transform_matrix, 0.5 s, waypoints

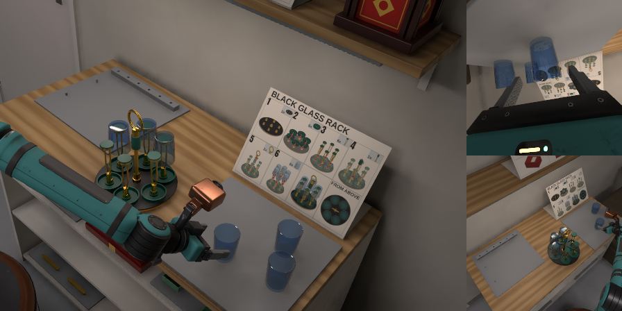R 328 -775 97, 74 -41 -54, 48 88 0, 92. Base. Camera -449 -1083 1064, 73 27 -63, 43 -90 11
matrix: -0.476 0.483 0.735 0.328 0.259 0.876 -0.407 -0.775 -0.840 -0.003 -0.542 0.097; gripper: 0.092
base: 0.000 0.000 0.000

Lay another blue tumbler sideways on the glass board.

matrix: -0.478 0.481 0.734 0.373 0.259 0.877 -0.406 -0.796 -0.839 -0.004 -0.544 0.038
